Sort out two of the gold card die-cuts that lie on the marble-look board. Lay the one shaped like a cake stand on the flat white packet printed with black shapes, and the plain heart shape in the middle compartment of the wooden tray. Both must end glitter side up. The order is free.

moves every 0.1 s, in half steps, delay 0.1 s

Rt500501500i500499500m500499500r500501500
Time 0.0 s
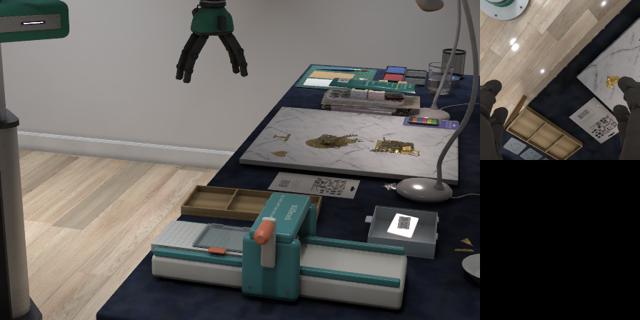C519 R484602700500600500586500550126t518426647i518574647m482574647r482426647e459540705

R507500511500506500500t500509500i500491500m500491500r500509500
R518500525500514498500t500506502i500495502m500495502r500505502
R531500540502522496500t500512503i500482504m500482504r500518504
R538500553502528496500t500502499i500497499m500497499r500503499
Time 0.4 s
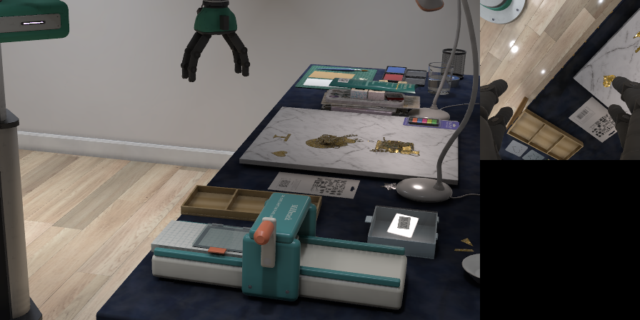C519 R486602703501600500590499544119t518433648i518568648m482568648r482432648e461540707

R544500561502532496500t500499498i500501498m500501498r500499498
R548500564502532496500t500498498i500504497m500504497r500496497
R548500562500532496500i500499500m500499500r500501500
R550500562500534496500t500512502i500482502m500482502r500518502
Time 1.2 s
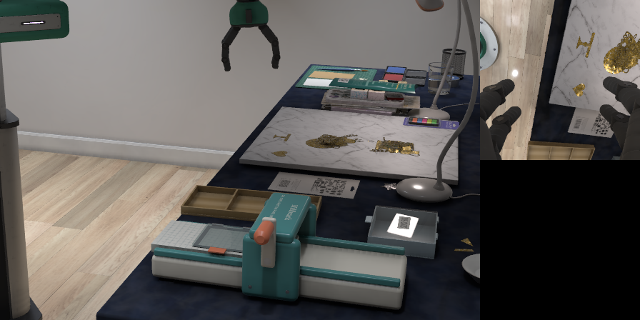C519 R508601731507600500600493496098t518442648i518556648m482556648r482444648e477540729

R548500556500530496500
R539500545500524496500
R526500530500514496500
R511500511500506498500
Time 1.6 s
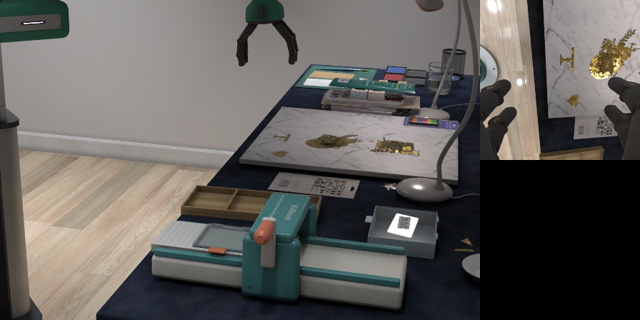C519 R518601742510600497597490476110t518437647i518563647m482563647r482437647e486540741

hold
hold
hold
R498508500e498508500
R500518500e498518500
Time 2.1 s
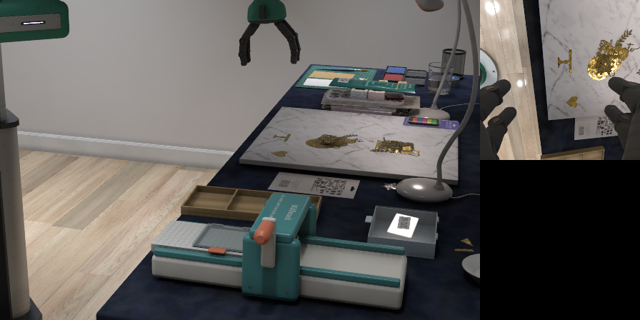C519 R518601742510599497596490474110t518437647i518563647m482563647r482437647e487540742

R500530500e500530500
R500542500e502538500
R500552500e502544500
R500558500e504544500
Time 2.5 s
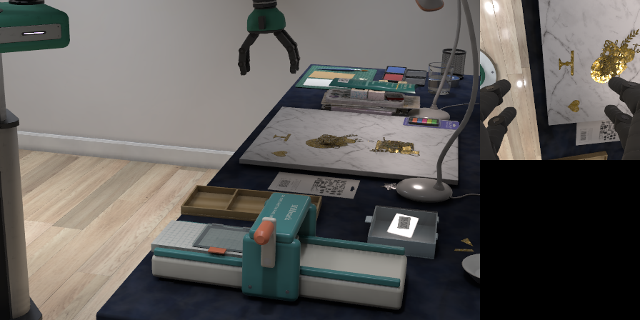C519 R518609742510599497596490475110t518437647i518563647m482563647r482437647e487546742

R500558500e502544500
R500556500e500542500
R500558500e500542500
R500556500e500542500
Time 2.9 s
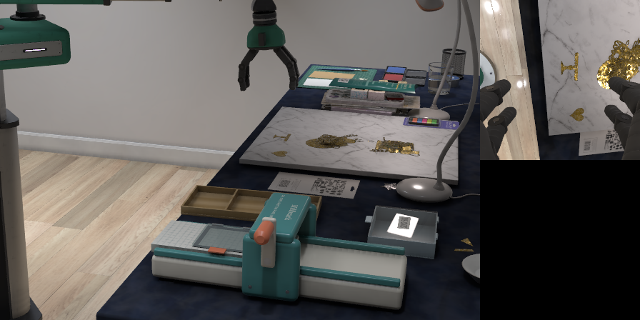C519 R518619742510600498596490475110t518437647i518563647m482563647r482437647e488556742

R500558500e500542500
R500556500e500542500
R500556500e500542500
R500558500e500544500
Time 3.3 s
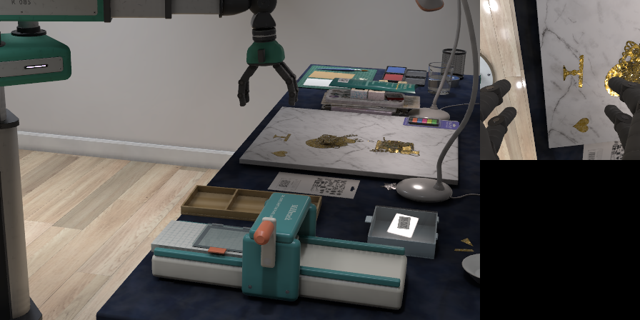C519 R518629742510600498596490475110t518437647i518563647m482563647r482437647e488566742

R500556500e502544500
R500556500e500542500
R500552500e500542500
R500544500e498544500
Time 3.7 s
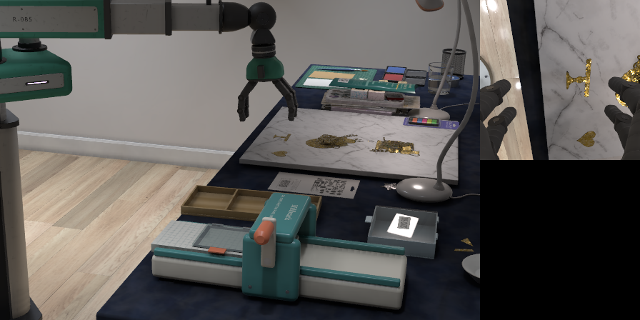C519 R518639742510600498596490475110t518437647i518563647m482563647r482437647e488576742

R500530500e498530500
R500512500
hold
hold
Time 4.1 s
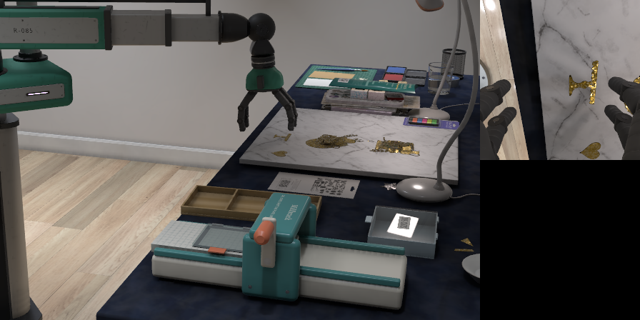C519 R518644742510599497596489475110t518437647i518563647m482563647r482437647e487583742

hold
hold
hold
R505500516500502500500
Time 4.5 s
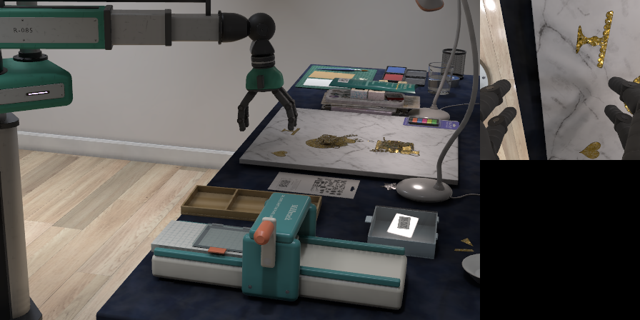C519 R518644742510599497596490475110t518437647i518563647m482563647r482437647e487583742

R508500535500506500500
R510500551500510500500
R512500557500510500500
R512500553500508500500
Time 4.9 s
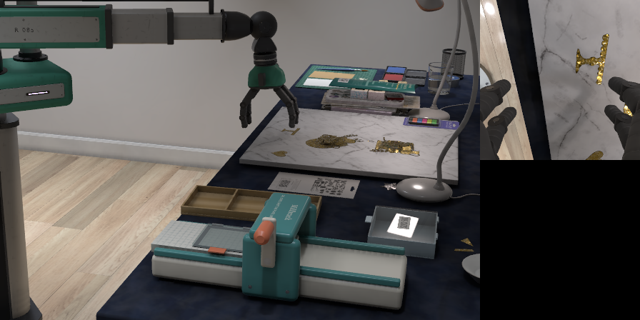C519 R520644751510599497595490469110t518437647i518563647m482563647r482437647e489583748

R509500541500508500500
R504500522
hold
hold
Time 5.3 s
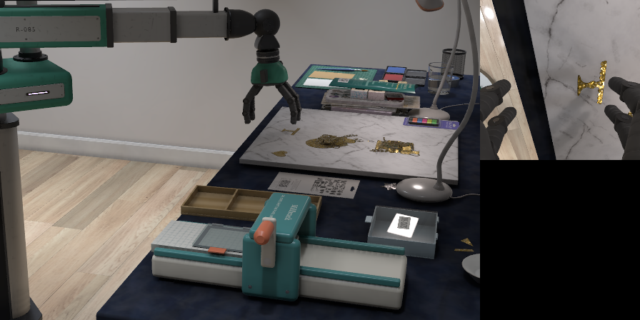C519 R522644758510599496593490465110t518437647i518563647m482563647r482437647e491583756

hold
R502510500e500510500
R502524500e500524500
R500534500e500534500
R500532500e498532500
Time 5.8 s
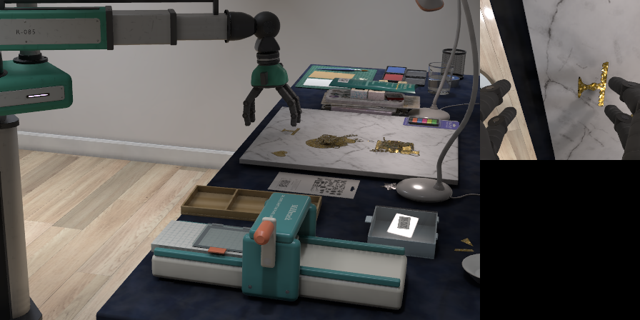C519 R522646758510599496593490466110t518437647i518563647m482563647r482437647e491585756

R500518500e500518500
hold
hold
hold
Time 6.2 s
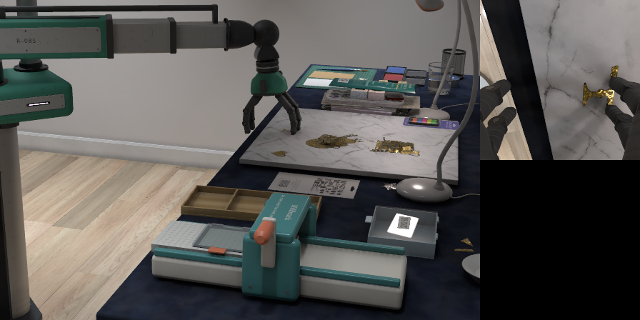C519 R522651758510599496593489466110t518437647i518563647m482563647r482437647e491590756

hold
Ri500499500
Rm500499500
R496500502500502500500
R483500507500508500500
R473500512500512500500
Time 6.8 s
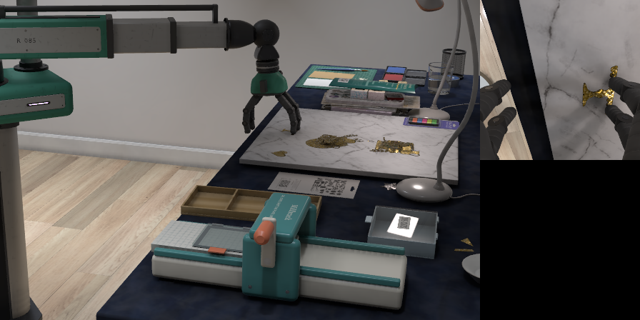C519 R522651758510599496593489465110t518437647i518563647m482563647r482437647e491589756

R465500518500516500500
R458500521500520502500
R456500521500520502500
R461500517500518500500
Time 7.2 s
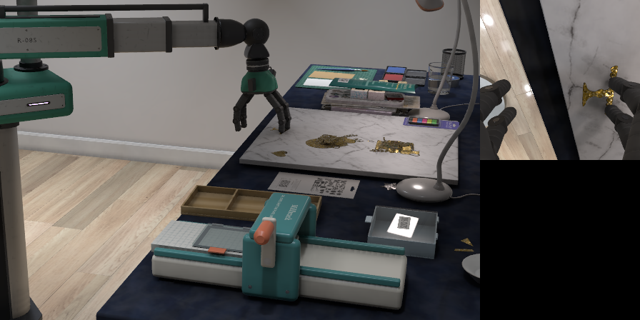C519 R514651762509599495588489454110t518437647i518563647m482563647r482437647e484589760

R467500514502516500500
R477500510502512500500
R488500505500506500500
R496498504496502496500
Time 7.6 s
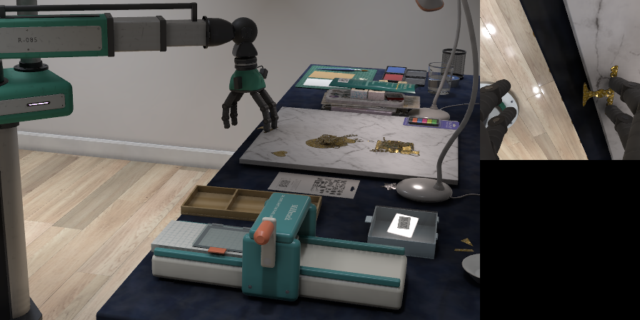C519 R508651765509599494582489444110t518437647i518563647m482563647r482437647e477589763

R498494502487500483500
R498490502485500479500
hold
hold
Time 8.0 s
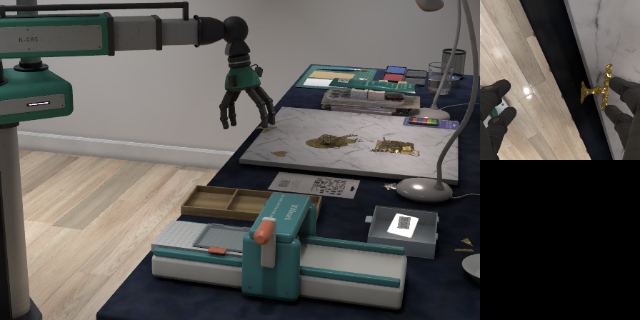C519 R506649765519597487580477444110t518437647i518563647m482563647r482437647e471589767

hold
hold
R500496498494500494500t500508500i500492500m500492500r500507500
R502490494489500485500t500512500i500488500m500488500r500511500
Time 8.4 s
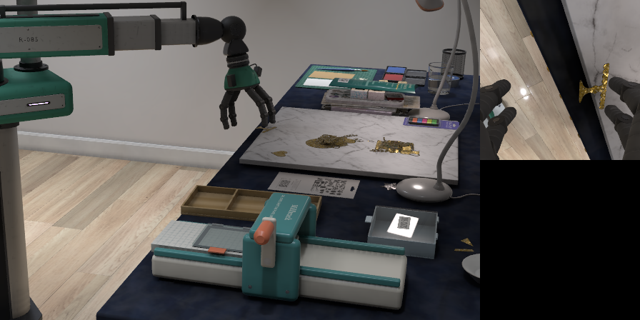C519 R507649765520597486580476444110t518437647i518563647m482563647r482437647e470589767

R501484492487500479500t500511500i500488500m500488500r500511500
R503480488484500477500t500507500i500488500m500488500r500511500
R503476488482500477500t500504500i500488500m500488500r500511500
R503472490482500475500t500504500i500488500m500488500r500511500
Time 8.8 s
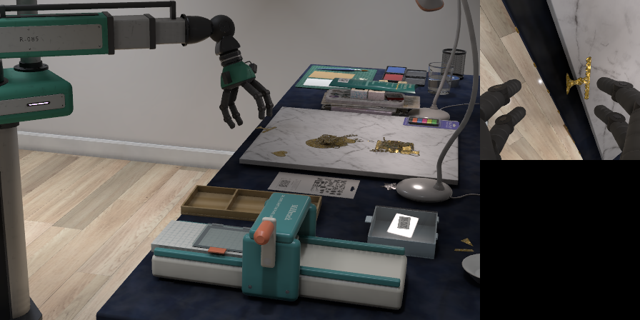C519 R508645763535591475574457448082t518449647i518548647m482548647r482451647e463589770

R501468488484500475500t500506500i500488500m500488500r500511500
R501466488484500475500t500508500i500488500m500488500r500512500
R503468490485500479500t500509500i500488500m500488500r500512500
R503474492489500483500t500509500i500488500m500488500r500512500
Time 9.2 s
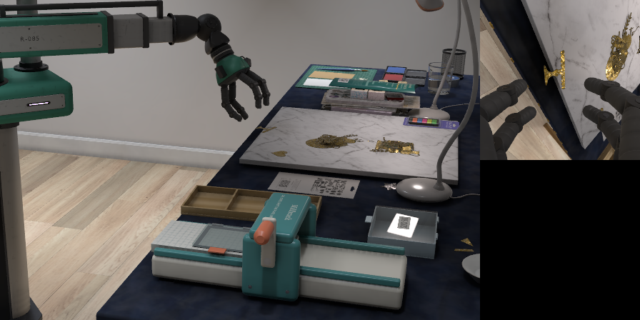C519 R508638760551579465564438455060t518457647i518534647m482534647r482464647e455589773

R502486496493500491500t500512500i500488500m500488500r500512500
Rt500512500i500488500m500488500r500513500
R500500500500500500500t500512500i500495500m500495500r500511500
Rt500513500i500495500m500495500r500506500
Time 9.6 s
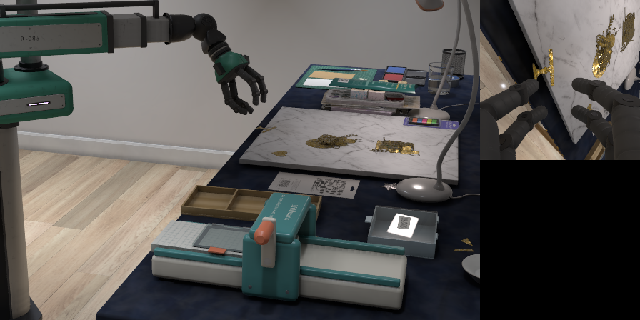C519 R509635759555574461561433457033t518471647i518520647m482520647r482478647e452589774

Rt500504499i500498499m500498499r500503499
Rt500507498i500486496m500486496r500512496
Rt500505500i500498500m500498500r500501500
Rt500506499i500493498m500493498r500507498
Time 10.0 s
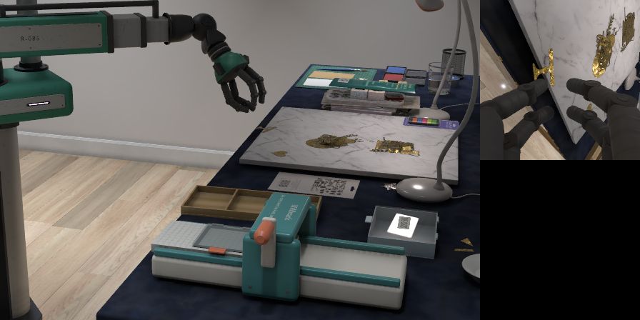C519 R509635759555574462561433457016t518480646i518512645m482512645r482487645e452589774

R500506500t500513496i500486494m500486494r500515494
R500518500t500501500i500499500m500499500r500501500e500520500
R500536500i500508503m500508503r500492503e502532500
R500548500t500494503e502542498
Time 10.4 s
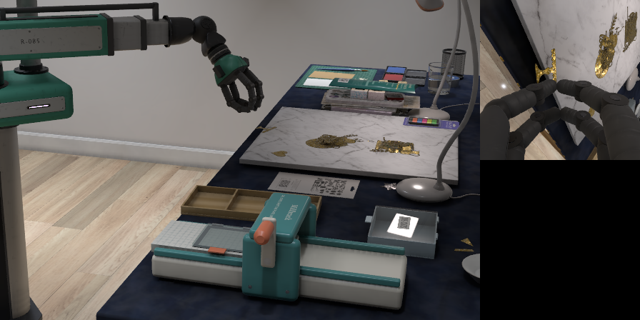C519 R509638759555574462561433457001t518488645i518506643m482508644r482492644e452591774

R500554500e504544498
R500552500e504544498
R500544500e500542500
R500530500e496534502
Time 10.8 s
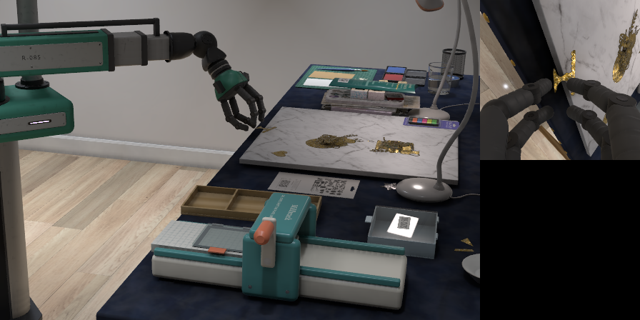C519 R509649759554575462561434457016t518484647i518516647m482516647r482484647e452601774

hold
hold
hold
hold
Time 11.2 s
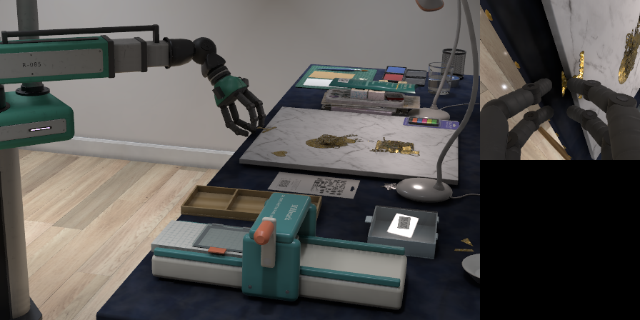C519 R509651759555574462561433457016t518484647i518516647m482516647r482484647e452605774

R508500495
R517500489
R521500485
R519500487
R513500493
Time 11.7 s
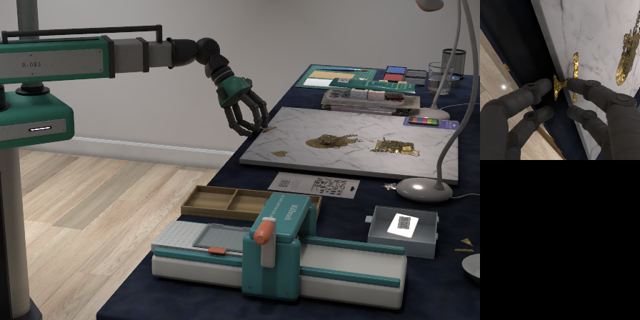C519 R512651757555574462561433457016t518484647i518516647m482516647r482484647e455605772

R504500498
hold
hold
R498498502498500498500t500506500i500495500m500495500r500506500
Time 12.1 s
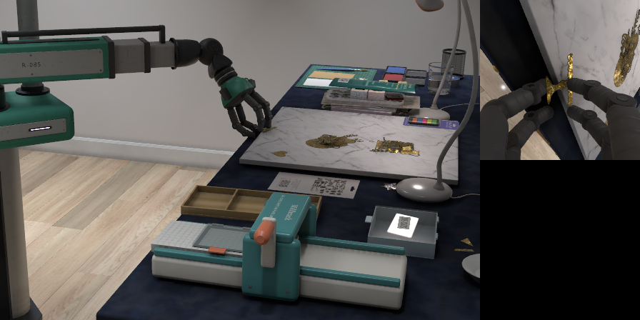C519 R513651756555574462561433457016t518484647i518516647m482516647r482484647e456605771

R498494502498500496500
R498492502496500496500t500506500i500495500m500495500r500506500
R498490502496500494500t500506500i500495500m500495500r500506500
R498490500496500494500t500505500i500495500m500495500r500506500
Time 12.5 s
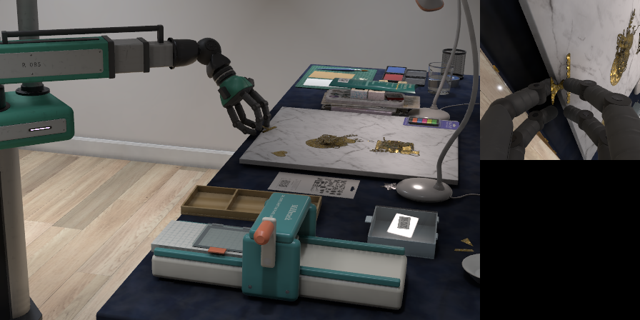C519 R513650757557572460559431459005t518490647i518511647m482511647r482490647e455605772

R500490498494500494500t500505500i500495500m500495500r500506500
R502492498t500502499i500498499m500498499r500502499
R502494498498500498500t500504498i500497498m500497498r500503498
hold
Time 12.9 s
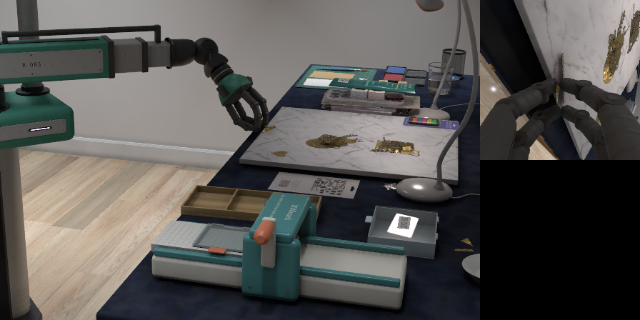C519 R513648756559569458557428461000t518492648i518507647m482508647r482494647e453605773

Rt500504498i500497499m500497499r500504498
R502500500
hold
hold
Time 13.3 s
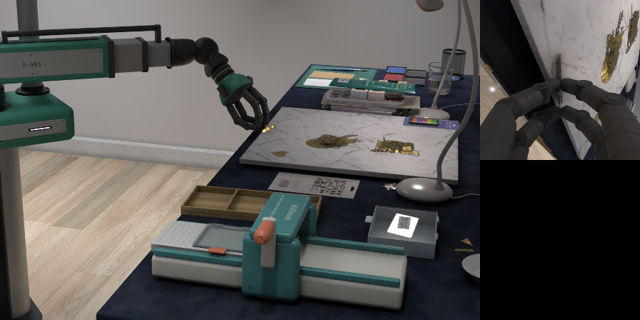C519 R513647756560569458556427461000t518494647i518507646m482508646r482494646e453605773

R500490500e498492500
R500476500e498476500
R498466500e498466500
R500468500e498468500
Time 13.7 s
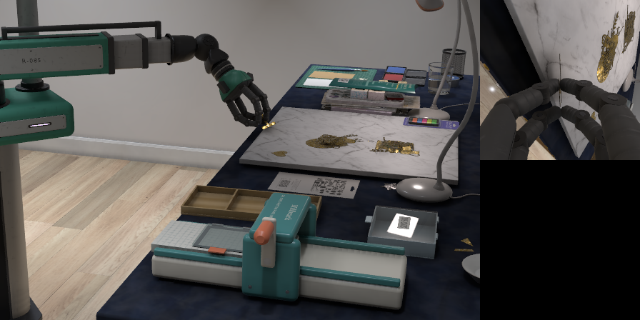C519 R513644756560569458556427461000t518494647i518507646m482508646r482494646e453603773

R500480500e500482500
Re500496500
hold
hold
hold
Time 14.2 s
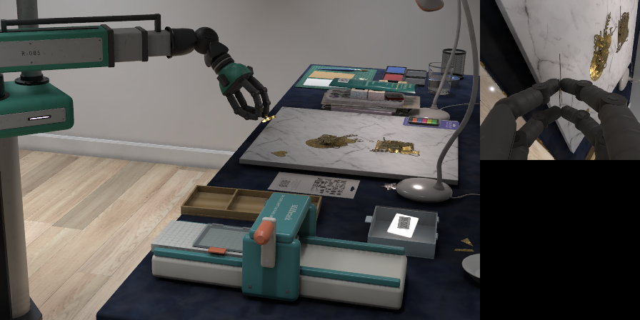C519 R513641756559569458556427461000t518494647i518507646m482508646r482494646e453598773

R508502476
R514502451
R519502429502500500500
R524504416
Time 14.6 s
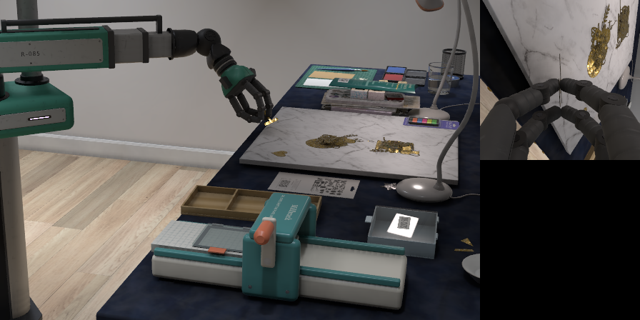C519 R515641749559569459557428460000t518494647i518507646m482508646r482494646e454598769

R527504410500500502500
R527504410500500502500
R527502410502500502500
R525502408
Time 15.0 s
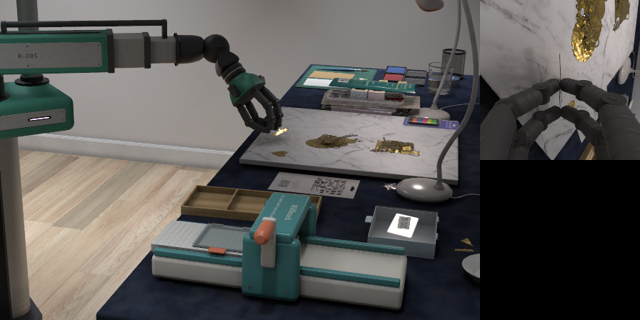C519 R521642729558570459557429460000t518494647i518507646m482508646r482494646e459599752

R525502410502502502500
R527502410
R527502410500500502500
R527502410500500502500
